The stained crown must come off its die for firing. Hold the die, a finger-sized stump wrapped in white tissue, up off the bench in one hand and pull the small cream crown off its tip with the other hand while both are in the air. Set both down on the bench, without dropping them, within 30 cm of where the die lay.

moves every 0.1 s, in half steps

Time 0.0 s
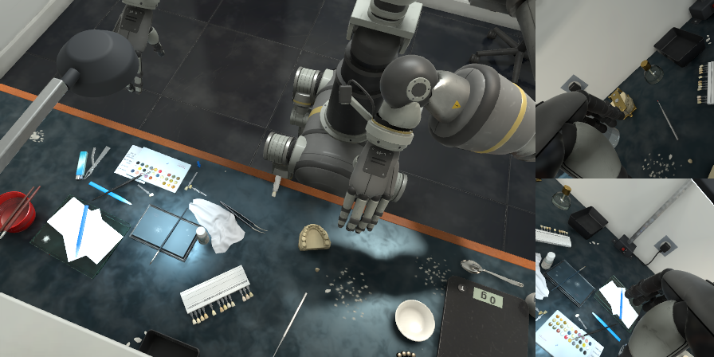C562 R448639381500600500465500406080t513490603i518589604m503590605r489590602l476588586e456559473 L539643317500600500535500594081t513510603i518411604m503410605r489410602l476412586e625621332

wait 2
Ri501500500r500491501l500498501
Rm501500500r500464495l502480506
Ri502500500m502500500r502446473l505455497
Rr502455456l506448474
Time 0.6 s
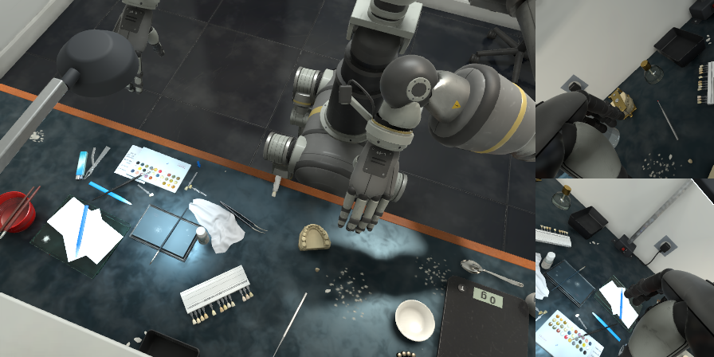C562 R448639381500600500465500406080t513490603i519589604m504590605r489555597l478567591e456559473 L539643317500600500535500594081t513510603i518411604m503410605r489410602l476412586e625621332

Rl504466460
Rr501496480l502488467
Rl500499487
Rr500500496l500500496
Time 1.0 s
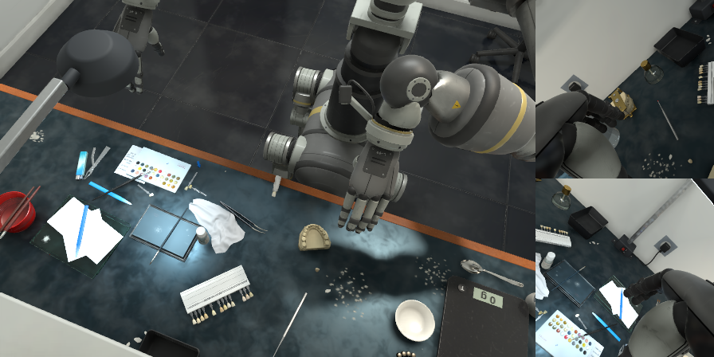C562 R448639381500600500465500406080t513489603i520589604m505590605r492533559l482532552e456559473 L539643317500600500535500594081t513510603i518411604m503410605r489410602l476412586e625621332

Rr500501496l500500498 Lm500501500
Li498500500m500516499r500509501l500502501
Li497500500m500537488r500536496l502520506
Li496500500m501548468r502554473l505545497
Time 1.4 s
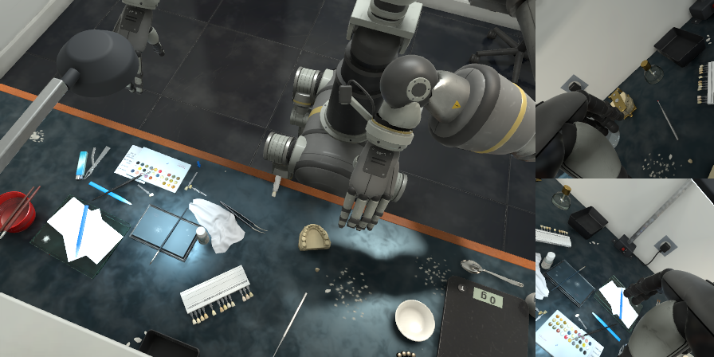C562 R448639381500600500465500406080t513489603i520589604m505590605r492534555l482532550e456559473 L539643317500600500535500594079t513510603i516411604m503427604r489422603l477417588e625621332

Li497500500m502537463r502545457l506552474
Lm502517472r502522461l504535460
Li499500500
Lm500501494
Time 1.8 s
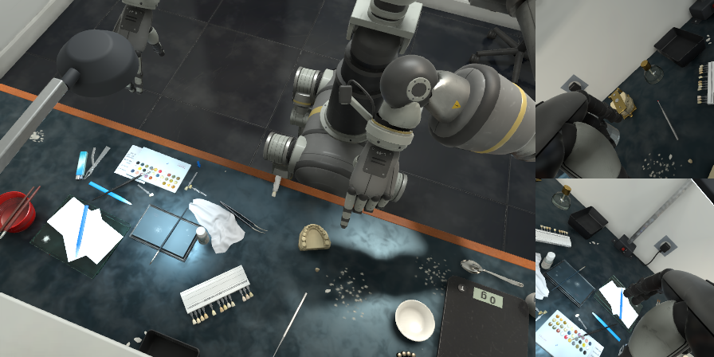C562 R448639381500600500465500406080t513489603i520589604m505590605r492534555l482532550e456559473 L539643317500600500535500594061t513511603i513411604m505463567r491467560l482468555e625621332

Lm500500496r500500498l501500497
Re495516510 Lr500500498l500500498
Re486542521
Re481560526 Lr500500498
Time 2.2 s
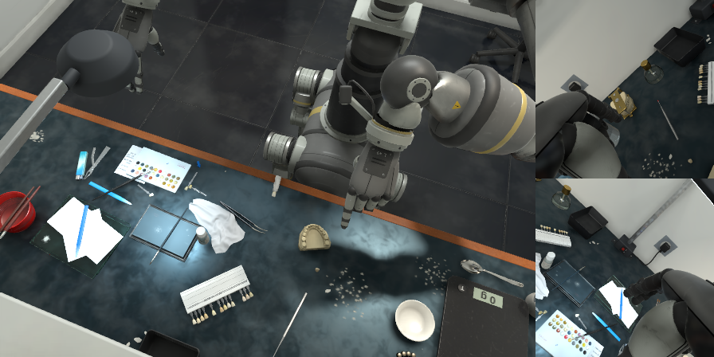C562 R448639381500600500465500406080t513489603i520589604m505590605r492534555l482532550e455564476 L540643317500600500535500594061t513511603i513411604m505463563r491467557l482468551e625621332

Re484560523
Re486558517
Re489554513 Lr500499499
Re491548509
